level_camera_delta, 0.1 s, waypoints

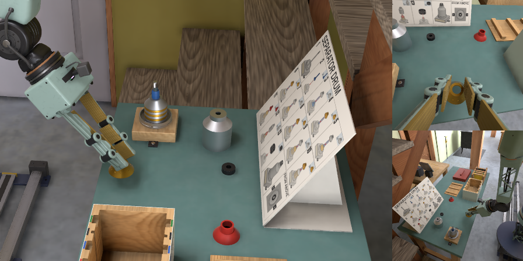R -141 884 1093, 62 76 -19, -29 0 -96, 30. Camera 971, 2 60 80, 100 -3 0

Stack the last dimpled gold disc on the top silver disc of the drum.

R520433565499482500470
